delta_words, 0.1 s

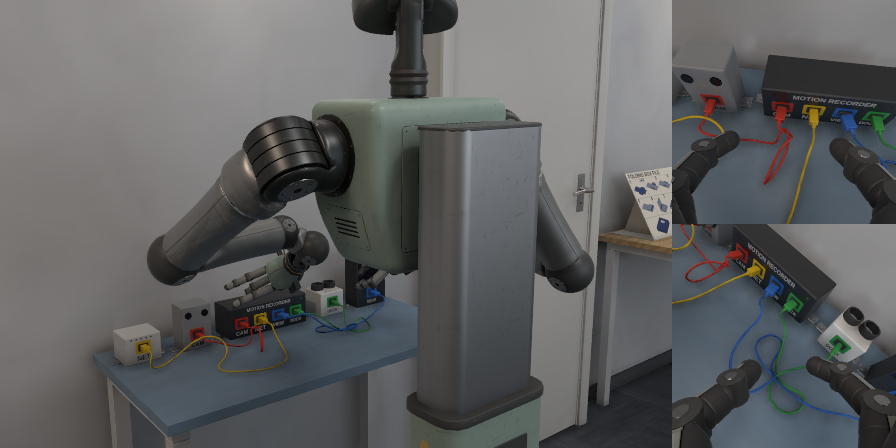R 60 485 1701, -75 57 34, 13 -37 92, 36, tips 0 -28 145, 23 102 129, 0 26 146, -23 103 129. L -177 485 1609, -52 59 62, 78 1 63, 74, tips 0 47 145, 23 -102 129, 0 -44 146, -23 -103 129. Base. Camera 1423, 0 20 98, 100 1 0

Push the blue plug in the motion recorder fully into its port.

R right 0 open 1t500500500i500500500m500500500r500500499 L left 5 up 19 near 26 tipaway 0 close 3t500498501i500500500m500501500r500500500 B500500500
